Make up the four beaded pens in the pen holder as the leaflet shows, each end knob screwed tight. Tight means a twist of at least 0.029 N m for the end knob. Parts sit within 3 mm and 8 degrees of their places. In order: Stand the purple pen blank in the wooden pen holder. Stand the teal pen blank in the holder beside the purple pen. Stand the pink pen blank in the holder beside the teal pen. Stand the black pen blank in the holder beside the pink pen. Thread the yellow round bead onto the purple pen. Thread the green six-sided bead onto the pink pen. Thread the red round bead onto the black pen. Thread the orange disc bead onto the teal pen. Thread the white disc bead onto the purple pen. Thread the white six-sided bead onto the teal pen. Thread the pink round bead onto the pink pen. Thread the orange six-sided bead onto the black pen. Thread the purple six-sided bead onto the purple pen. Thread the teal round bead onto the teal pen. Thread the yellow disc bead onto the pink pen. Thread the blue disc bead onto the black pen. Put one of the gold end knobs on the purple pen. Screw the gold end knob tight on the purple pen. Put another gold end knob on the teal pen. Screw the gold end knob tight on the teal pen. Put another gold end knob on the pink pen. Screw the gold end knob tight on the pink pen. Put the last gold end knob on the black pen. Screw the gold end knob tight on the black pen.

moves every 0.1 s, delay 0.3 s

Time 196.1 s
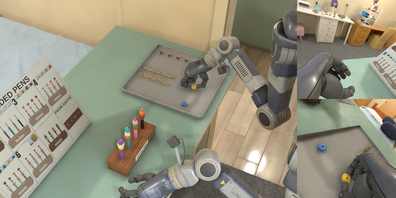C544 R545776548500600500400500505008t517530606i518562607m506544570r490540562l479539556e611759495 L484738407432557546556500583025t515473624i521434625m504433625r488433622l473431609e590758376

R472472464500498500500
R472472463499497500500m500501499r500501499l500501499
R473473463499497501500
R472473464500497501500e476486540
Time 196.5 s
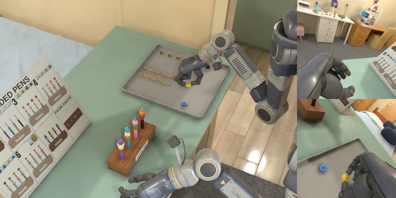C544 R537763537500600500400500502007t517531606i518562608m506544566r490541559l478540553e610758503 L485738407432557546556500583025t515473624i521434625m504433625r488433622l473431609e590758376

R472473464e468482541
R472473463499498500500
R472475462499497500500
R471478461499497501500
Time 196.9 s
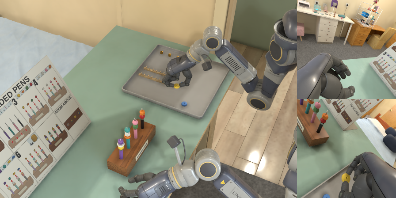C544 R524750522500600500400500497008t517531606i518562608m506544565r490542558l478541553e603754518 L484738407432557546556500583025t515473624i521434625m504433625r488433622l473431609e590758376

R470483460499497501500
R468489459500497501500
R468495458500498501500
R468499458500498501500
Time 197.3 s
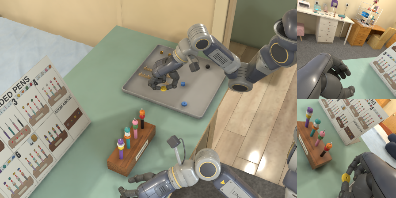C544 R511739505501600500400501493008t517531606i518562608m506545565r490542558l478541553e584745530 L484738407432557546556500583025t515473624i521434625m504433625r488433622l473431609e590758376

R470501460500497501500e469483488
R477502468
R484502479499499500500
R492502490
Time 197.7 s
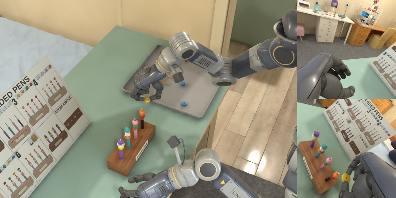C544 R496736487500600500401500490008t517531606i518562608m506545565r490542558l478541553e567737527 L484738407432557546556500583025t515473624i521434625m504433625r488433622l473431609e590758376

hold
R502501501500500501500
hold
R501502500
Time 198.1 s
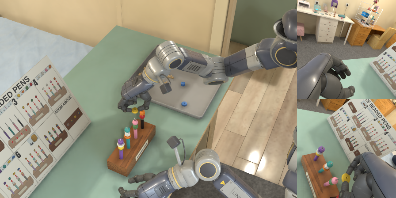C544 R488736477501600500401501488008t517531606i518562608m506545565r490542558l478541553e559733523 L484738407432557546556500583025t515473624i521434625m504433625r488433622l473431609e590758376

R500506498
R501511497
R501513498
R501512499
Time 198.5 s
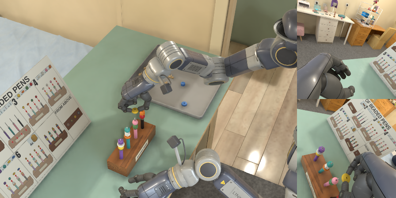C544 R488736477500600500401500488008t517531606i518562608m506545565r490542558l478541553e560733523 L485738407432557546556500583025t515473624i521434625m504433625r488433622l473431609e590758376

R501509499
R501509499
R501510500
R501511500
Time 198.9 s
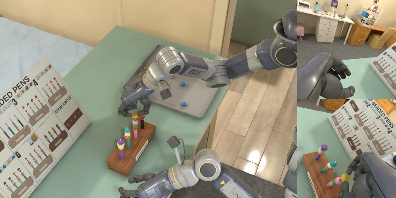C544 R488741476500600500401500487008t517531606i518562608m506545565r490542558l478541553e562736522 L484738407432557546556500583025t515473624i521434625m504433625r488433622l473431609e590758376

R502507500
R502503500
hold
hold
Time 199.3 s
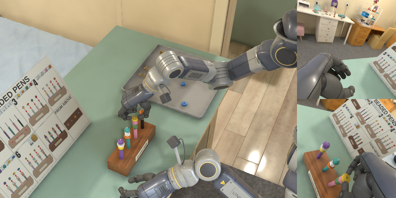C544 R488745476500600500401500488008t517531606i518562608m506545565r490542558l478541553e564738522 L484738407432557546556500583025t515473624i521434625m504433625r488433622l473431609e590758376

R501501500500500499500
Rt500502499
Rt500501500i500499500
Rt500499500i500501500
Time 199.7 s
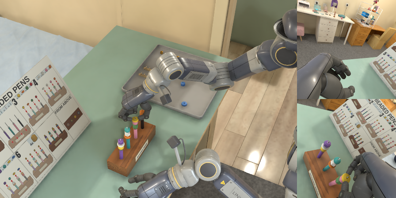C544 R488746476500600500401500487008t517531606i518562608m506545565r490542558l478541553e564738521 L484738407432557546556500583025t515473624i521434625m504433625r488433622l473431609e590758376

Rt500497500i500502500
Rt500496501i500503499
Rt500495501i500504500
Rt499497500i499504500m500500501r500500501l500500501
Rt500499499m500499505r500500502
R501498499m500500506l501497503
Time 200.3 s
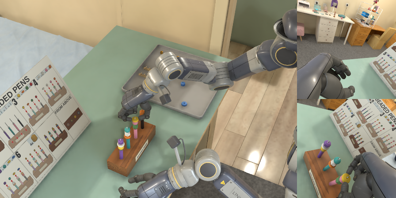C544 R488746476501600500401501488010t517529606i518564608m506545565r490542558l478541553e564738521 L484738407432557546556500583025t515473624i521434625m504433625r488433622l473431609e590758376

R501489500m500500506r500500502l501498504
R502480502m500500505r500500502
R512476512
R523477523500502500500r500500502l500500502e504495515
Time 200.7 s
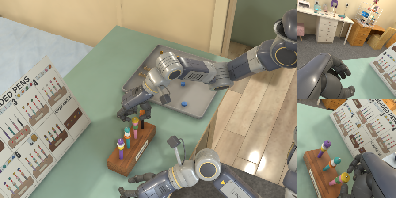C544 R488746476501600500401501488015t517526606i517568608m506544569r490541560l478540554e564738521 L484738407432557546556500583025t515473624i521434625m504433625r488433622l473431609e590758376

R531485533500503500500
R536494538501503500500r499500502l500500502
R537503539501503500500r499500502
R537510539500503499500
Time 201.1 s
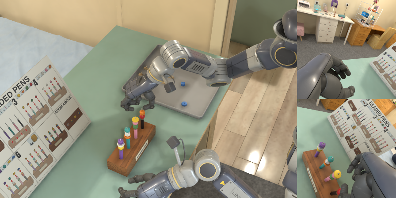C544 R493736481501600500401501489015t517526606i517568608m506544574r490541562l479539557e563735525 L484738407432557546556500583025t515473624i521434625m504433625r488433622l473431609e590758376

R535519537500503499500
R532526534500503499500r500499501
R529533530501503500500
R527538527501503500500
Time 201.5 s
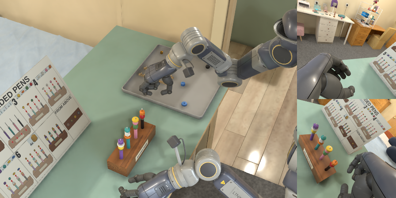C544 R508736497500600500400500493015t517526606i517568608m506544574r490541565l479539559e577742529 L485738407432557546556500583025t515473624i521434625m504433625r488433622l473431609e590758376

R526540526500503499500
R525540526500503499500
R525540525501503500500
R524538524501503500500r500500501
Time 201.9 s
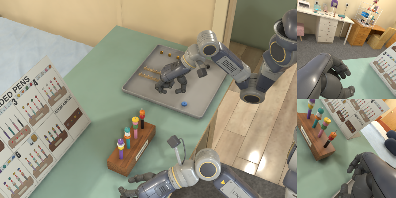C544 R520747510500600500400500497015t517526606i517568608m506544574r490541565l479539559e600754518 L485738407432557546556500583025t515473624i521434625m504433625r488433622l473431609e590758376

R519530519501503500500
R513521513
R508512507
hold
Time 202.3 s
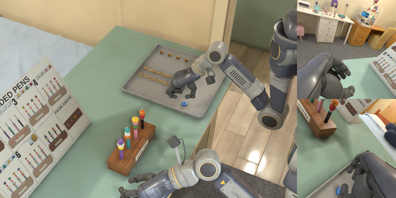C544 R530764521500600499400500502015t517526606i517568608m506544574r490541565l479539559e611759492 L485738407432557546556500583025t515473624i521434625m504433625r488433622l473431609e590758376

hold
hold
R498507501
R497515502500501500500
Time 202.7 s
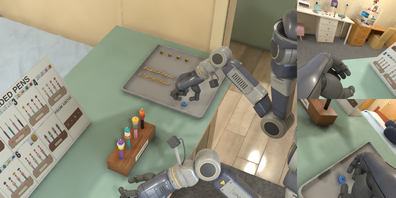C544 R535772526500600500400500504015t517526606i517568608m506544574r490540566l479539559e612758484 L484738407432557546556500583025t515473624i521434625m504433625r488433622l473431609e590758376

R498517501
R500514500
R501508499
hold
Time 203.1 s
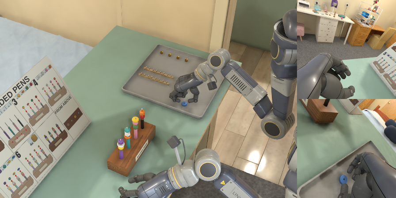C544 R534776526501600500400501505015t517526606i517568608m506544574r490541566l479539559e612758484 L484738407432557546556500583025t515473624i521434625m504433625r488433622l473431609e590758376

R501502500i500500501
Rt500504500i500497501
Rt500505500i500496501
Ri500496501
Ri500496501
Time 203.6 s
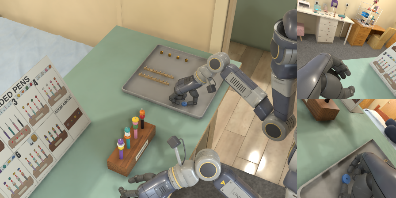C544 R534778526500600500400500505015t517526606i517568607m506544574r490540566l479539559e612758481 L485738407432557546556500583025t515473624i521434625m504433625r488433622l473431609e590758376

Ri500496501
Rt500498500i500499500
Rt500500499i500498499m500500498r500500498l500500499
Rt500501499m500500497r500500497l501500497
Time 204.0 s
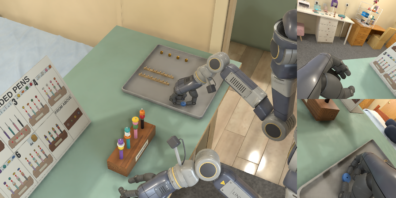C544 R534778526500600500400500505009t517530606i518564607m506544574r490540566l479539559e612758481 L484738407432557546556500583025t515473624i521434625m504433625r488433622l473431609e590758376

Rt501504499i501497500m500500497
R502498500i500497500m500500497r500500497
R502494500m500500497r500500497l501500498
R500486500t500503499i500496499m500500497l500500498
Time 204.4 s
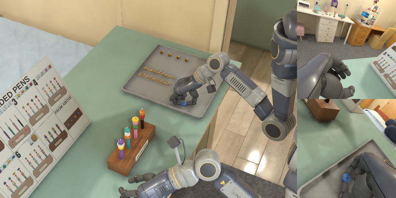C544 R534778526500600500400500505009t517529606i518563607m506544573r490541565l478539559e612758481 L484738407432557546556500583025t515473624i521434625m504433625r488433622l473431609e590758376

R498479498m500500497r500500497l500501498
R491472491500498500500t500504499m500500497l500501498
R484468483500497500500r500501498
R479465479500497500500e489496560
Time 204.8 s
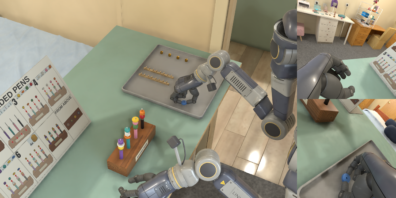C544 R534775526501600500400501505008t518530606i518562608m506544568r490540561l479539555e612758484 L484738407432557546556500583025t515473624i521434625m504433625r488433622l473431609e590758376

R477465476499497500500e481490567
R477465476499496500500e470484564
R476464476499496501500e460479554
R475464475500497501500e454475543
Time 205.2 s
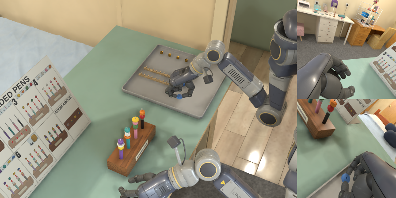C544 R529763521501600501400501502007t518531607i518562608m506544566r490541559l479540553e609758503 L485738407432557546556500583025t515473624i521434625m504433625r488433622l473431609e590758376

R474467473500497500500e450472532
R472473471499496500500e451472520
R469480469499496501500
R468489467500496501500
